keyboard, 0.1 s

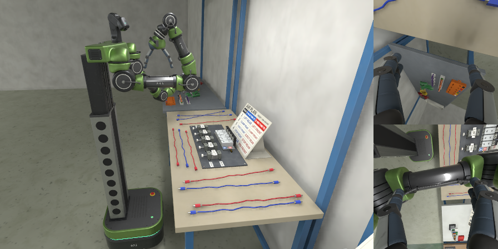R -158 175 1216, 0 100 1, 99 0 13, 126, tips 0 -75 146, 12 74 147, -12 74 147. L -18 623 2129, 29 87 39, -94 34 -6, 126, tips 0 75 145, 12 -74 147, -12 -74 147. Base. Camera 804, 0 40 91, 100 0 0

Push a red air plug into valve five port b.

R> w2 L> f1 w1 B 0 0 -0.1
